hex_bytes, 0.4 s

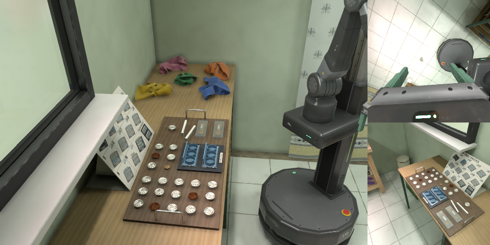R 647 693 955, 0 100 0, -48 0 88, 110. Base. Camera 938, -3 53 84, 100 5 0

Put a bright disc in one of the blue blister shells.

7FE7FF80080080080000081C943706
